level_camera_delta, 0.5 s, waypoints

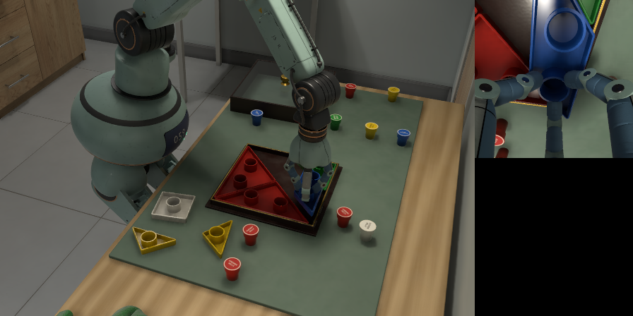R 158 783 944, 0 100 0, 75 0 -66, 27, tips 0 -22 146, 18 10 146, -19 12 146. Base. Camera 857, 0 59 81, 100 0 0

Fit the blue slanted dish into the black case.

R500508499500503500485t500516492i478489488m521487488
